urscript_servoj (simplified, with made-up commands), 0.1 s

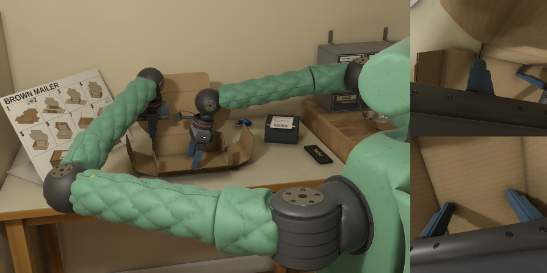R joints 101 16 -102 90 101 -65 -3, 797 165 17, 7 27 -96, 97 -25 0, 94. L joints 86 46 -73 93 79 -91 30, 896 266 94, 27 -7 -96, -26 -97 -1, 0. Torso joints 448. Camera -534 713 698, 84 -38 -38, -42 -91 -2
right: servoj([1.7598, 0.2749, -1.7730, 1.5751, 1.7603, -1.1354, -0.0492])
right: rq_move(36)
left: servoj([1.4940, 0.7978, -1.2670, 1.6247, 1.3727, -1.5797, 0.5311])
left: rq_move(255)
set_torso([0.448])

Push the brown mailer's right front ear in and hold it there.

right: servoj([1.7494, 0.2714, -1.7823, 1.5746, 1.7483, -1.1231, -0.0426])
left: servoj([1.4677, 0.8350, -1.2600, 1.6843, 1.3583, -1.5505, 0.5528])
left: rq_move(252)
set_torso([0.447])
